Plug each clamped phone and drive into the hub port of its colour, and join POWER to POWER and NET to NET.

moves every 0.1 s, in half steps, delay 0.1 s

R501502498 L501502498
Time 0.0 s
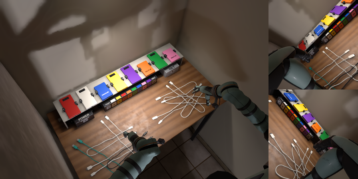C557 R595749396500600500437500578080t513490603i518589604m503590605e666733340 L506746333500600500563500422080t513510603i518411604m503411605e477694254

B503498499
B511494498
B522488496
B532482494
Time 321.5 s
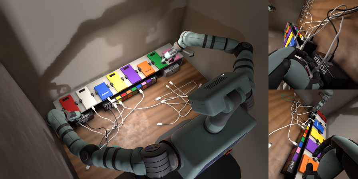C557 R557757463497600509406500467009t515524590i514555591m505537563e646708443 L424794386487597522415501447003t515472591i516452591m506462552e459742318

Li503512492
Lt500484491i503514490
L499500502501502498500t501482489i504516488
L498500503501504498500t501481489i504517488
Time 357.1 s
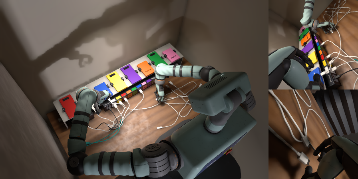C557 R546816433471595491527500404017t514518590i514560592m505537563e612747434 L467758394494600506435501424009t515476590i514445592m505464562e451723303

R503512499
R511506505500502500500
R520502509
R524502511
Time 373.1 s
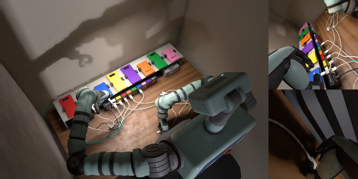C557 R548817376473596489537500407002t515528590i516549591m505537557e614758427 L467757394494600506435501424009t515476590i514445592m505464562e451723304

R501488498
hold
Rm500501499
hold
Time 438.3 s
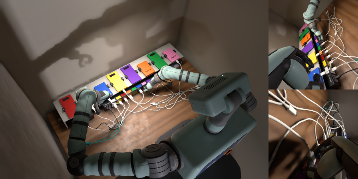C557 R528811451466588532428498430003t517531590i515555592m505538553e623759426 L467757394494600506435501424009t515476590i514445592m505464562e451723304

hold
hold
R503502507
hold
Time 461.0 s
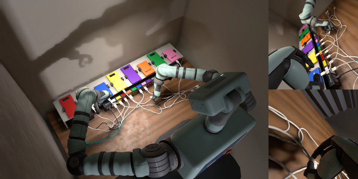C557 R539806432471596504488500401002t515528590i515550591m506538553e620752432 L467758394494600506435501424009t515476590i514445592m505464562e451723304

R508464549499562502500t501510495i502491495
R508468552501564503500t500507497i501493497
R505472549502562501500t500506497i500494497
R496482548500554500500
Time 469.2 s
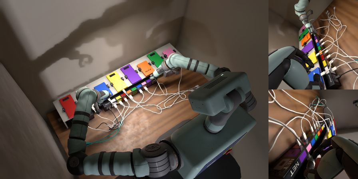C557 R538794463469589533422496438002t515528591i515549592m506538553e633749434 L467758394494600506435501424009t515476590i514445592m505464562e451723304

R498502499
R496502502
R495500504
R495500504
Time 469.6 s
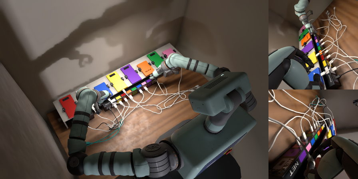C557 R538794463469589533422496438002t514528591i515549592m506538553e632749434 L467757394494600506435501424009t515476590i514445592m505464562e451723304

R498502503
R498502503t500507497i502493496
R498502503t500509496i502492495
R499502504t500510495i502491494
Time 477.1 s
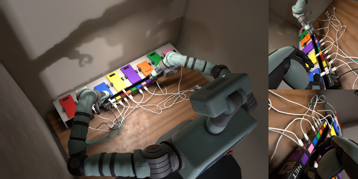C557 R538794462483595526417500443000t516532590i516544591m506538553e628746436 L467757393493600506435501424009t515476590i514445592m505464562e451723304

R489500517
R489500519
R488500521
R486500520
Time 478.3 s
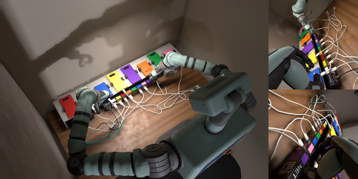C557 R538794462483595526417500444000t516531589i516545591m506536556e629746436 L467757394494600506435501424009t515476590i514445592m505464562e451723304

R501492496t498491502i498511501m500500505
R507482490500504500500t498492501i499505501
R516472484500510500500t499498500
R537464474500520500500i500499500
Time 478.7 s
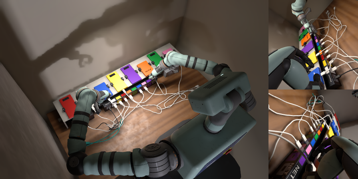C557 R539791461483595526416500446012t514521591i515556592m506537562e631744437 L467758394494600506435501424009t515476590i514445592m505464562e451723304

R558464465500532500500t500502500
R574486466499542502500
R581508473499548502500
R576516477498546499500
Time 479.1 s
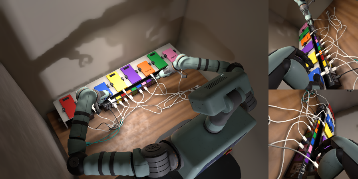C557 R553786454491595530404500470010t514523591i515556592m506536563e647740435 L467757394494600506435501424009t515476590i514445592m505464562e451723303

R564516481498542499500
R540512488500532500500
R518508495500520500500
R506502499500510500500
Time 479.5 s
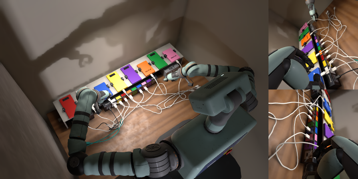C557 R565788451499595531400500498010t514523591i515555592m506536563e660741429 L467757394494600506435501424009t515476590i514445592m505464562e451723304

R501502498
hold
hold
hold
Re497532483
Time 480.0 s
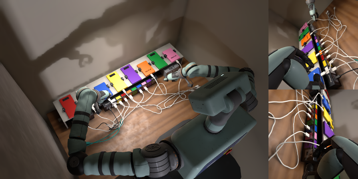C557 R565789451500595531400500501010t514523591i515555592m506536563e660742428 L467757394494600506435501424009t515476590i514445592m505464562e451723304

Re492564463
Re484576453
Re477576448
Re468576444
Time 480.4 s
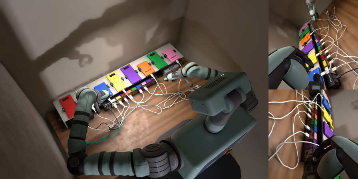C557 R565789451500595531400500500010t514523591i515555592m506536563e658753422 L467757394494600506435501424009t515476590i514445592m505464562e451723304

Re461570444
Re472544464
hold
hold
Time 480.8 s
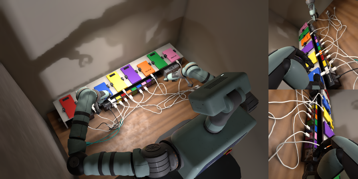C557 R565789451500595531400500501010t514523591i515555592m506536563e651767411 L467758394494600506435501424009t515476590i514445592m505464562e451723304

R506500499500512500500t501499500i500502500
R512502496500524500500
R532508488500538500500t500499500i500501500
R556510482500552500500e519526440
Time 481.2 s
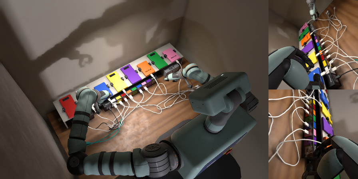C557 R567789451504595530401500513011t515523591i514557592m506536563e651768409 L467757394494600506435501424009t515476590i514445592m505464562e451723304

R575512479500556500500e526528426
R585516475500556500500
R590516474501554498500
R593516474501554498500
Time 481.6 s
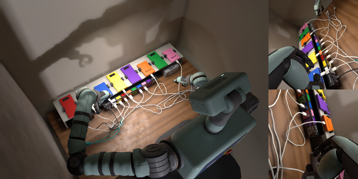C557 R584792446516595526415500553012t514522591i515557592m506536563e657774394 L467757394494600506435501424009t515476590i514445592m505464562e451723304

R591518473501554498500
R591518473501554498500
R590518474499554497500
R585520475498554499500
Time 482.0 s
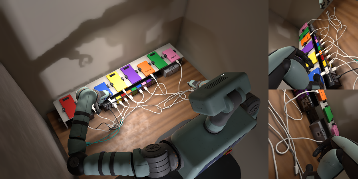C557 R605795440525595518444500583012t514522591i515557592m506536563e663775374 L467757394494600506435501424009t515476590i514445592m505464562e451723304

R571522478500554500500
R552522484501550498500
R530520491499538497500
R512514496499522497500
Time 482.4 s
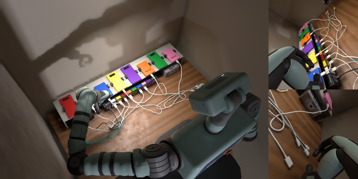C557 R619799436530595507479500598012t514522591i515557592m506536563e660777359 L467757394494600506435501424009t515476590i514445592m505464562e451723304

R503508499501510498500
hold
hold
R494532501500502500500t500498500i500502500
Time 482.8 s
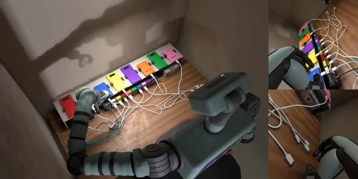C557 R619800435531595505486500599012t514522591i515557592m506536563e656778357 L467757394494600506435501424009t515476590i514445592m505464562e451723304

R489564505500506500500e504498505
R488570507500506500500
R491564506500504500500
R496550502
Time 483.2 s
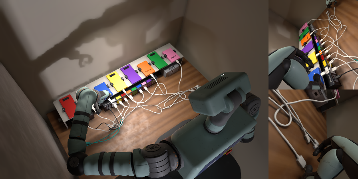C557 R617812437531595503490500599014t514521591i514559592m506536563e656778358 L467757394494600506435501424009t515476590i514445592m505464562e451723304

R498532499
R500518500
R500512500
hold
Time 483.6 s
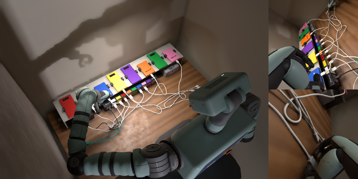C557 R617818437532595503490500600014t514520591i514559591m506536563e656778358 L467757394494600506435501424009t515476590i514445592m505464562e451723304

R501506498499500502500
hold
Ri499500501
Rt501503500i500498501
Rt501505500i500496501
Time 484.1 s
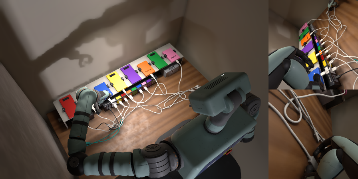C557 R617819437531595503490500600014t514520591i514559591m506536563e657778358 L467757394494600506435501424009t515476590i514445592m505464562e451723304

Ri501495500
hold
Ri501495500
Rt500501500
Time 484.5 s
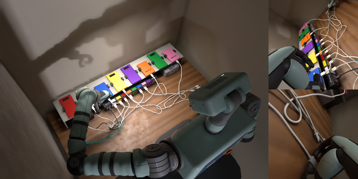C557 R617819437531595503490500600008t515525590i515555591m506536563e657778358 L467757394494600506435501424009t515476590i514445592m505464562e451723304

Rt500501500i500496501
Rt500499500i500501500
Rt500503499i500497499m500500499
Rt501508496i501493496m500500497
Rt501511495i502489495
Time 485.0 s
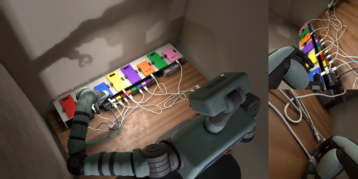C557 R617819437531595503490500600005t514526590i515552590m506536562e657778358 L467757394494600506435501424009t515476590i514445592m505464562e451723304

R500498500m500500497
R500490500t501511495i502489495m500500497
R501480498t501510496i502490496
R501474498t501506498i501494498m500500497
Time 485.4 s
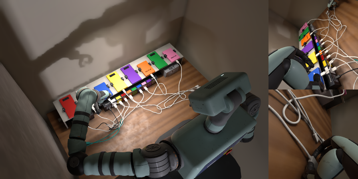C557 R617817437531595503490500600005t515527590i515551591m506537558e656778358 L467757394494600506435501424009t515476590i514445592m505464562e451723304

R501482498t501504498i501495498
Rm500500497
R500500500
Rt500506498i501494498m500500498e504500505
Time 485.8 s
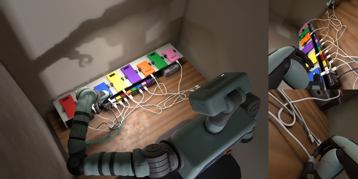C557 R617814437531595503490500600005t515526590i515551591m506537555e655779357 L467757394494600506435501424009t515476590i514445592m505464562e451723304

hold
hold
Ri501494497m500501499
R501500498
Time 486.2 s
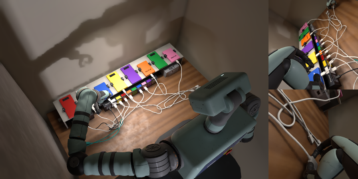C557 R617814437531595503490500600005t515526590i515551592m506537554e656779358 L467757394494600506435501424009t515476590i514445592m505464562e451723304

R498486499500492500500
R492470497500482500500
R471456492500468500500
R447450488500454500500
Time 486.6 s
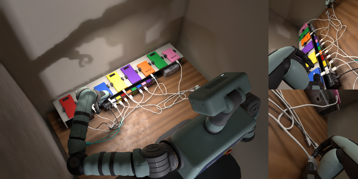C557 R615809436531595506480500598005t515526590i515551592m506538553e657778359 L467757394494600506435501424009t515476590i514445592m505464562e451723304

R428460485500448500500e517494543
R415476483500446500500t501508497i501492496
R407488480499446502500t501509496i501491495
R405496479499448502500t502511495i502490494
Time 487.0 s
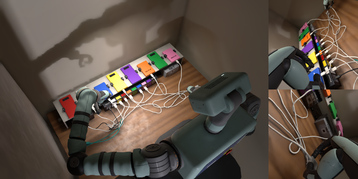C557 R598800433526595518444500583005t515526590i515551592m506538553e660777367 L467757394494600506435501424009t515476590i514445592m505464562e451723304

R403500480499448502500t501512494i502489493
R401502478499448502500t502513494i503487493
R401502478499448502500
R401502478499448502500
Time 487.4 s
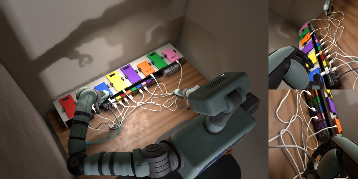C557 R576800429518595526416501554005t515526590i515551592m506538553e655779379 L467757394494600506435501424009t515476590i514445592m505464562e451723304

R401502478499448502500e455496573
R403502480499448502500
R403502480499448502500
R401500478499448502500
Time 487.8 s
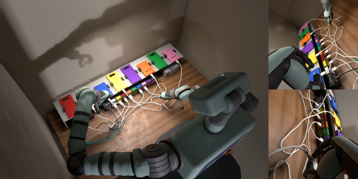C557 R553800425506595531402501518005t515526591i515550592m506538553e644778394 L467757394494600506435501424009t515476590i514445592m505464562e451723304

R401504481499448502500
R403508487499448502500
R405516493499448502500
R408526503497448501500
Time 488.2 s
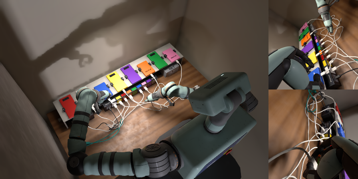C557 R531801421494595531402501478005t515526591i515550592m506538553e629774408 L467757394494600506435501424009t515476590i514445592m505464562e451723304

R421536516497452501500e426468537
R437542525498460503500e435474524
R460536523499474504500t501514493
R480524518501486503500
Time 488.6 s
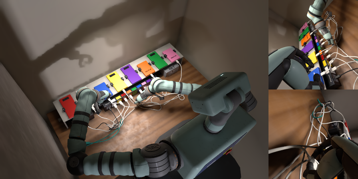C557 R515809425484595526415500447005t515526591i515550592m506538553e613767417 L467758394494600506435501424009t515476590i514445592m505464562e451723304

R492512509
hold
Rt501511496i502490495
Rt501507497i501493497m500500499
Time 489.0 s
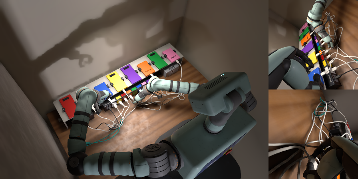C557 R513811427483595526417500444005t515526591i515550592m506538553e610766418 L467757394494600506435501424009t515476590i514445592m505464562e451723304

R503502502498500499500
R504500515493498495500
R505496528487496494500
R504496534486496493500
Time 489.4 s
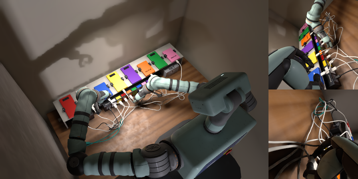C557 R514811429484596522418500443005t515526591i515551592m506538552e609765419 L467757394494600506435501424009t515476590i514445592m505464562e451723304

R501500534486496493500
R499500523489496495500
R498500511t501508497i502492496
Rt500507497i501493496
